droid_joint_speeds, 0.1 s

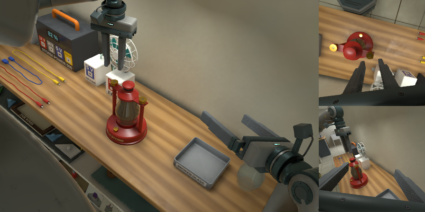R joints 32 41 -26 128 -105 50 8, 571 -68 314, 42 87 -24, 82 -48 -30, 128. L joints 83 56 -71 105 -91 104 -108, 581 352 259, 0 0 -100, -39 92 0, 37. Torso joints 768. Camera 44 -220 793, 61 42 -67, 64 -76 11

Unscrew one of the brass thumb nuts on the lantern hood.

[0.00, 0.00, 0.00, 0.00, 0.00, 0.00, 0.00, 0.00, -0.01, -0.01, 0.00, 0.05, 0.00, 0.00, 0.00, 0.71, 0.000]
